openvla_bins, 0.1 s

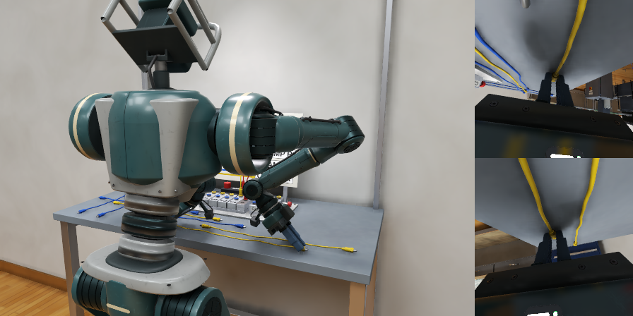R 181 252 1047, 62 77 -15, 43 -18 88, 11. L -234 219 1243, -61 66 43, -44 17 -88, 11. Base. Camera 462, -1 -98 -19

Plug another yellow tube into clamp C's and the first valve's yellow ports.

129 122 127 131 127 133 0 128 122 127 127 129 122 0 128 128 128
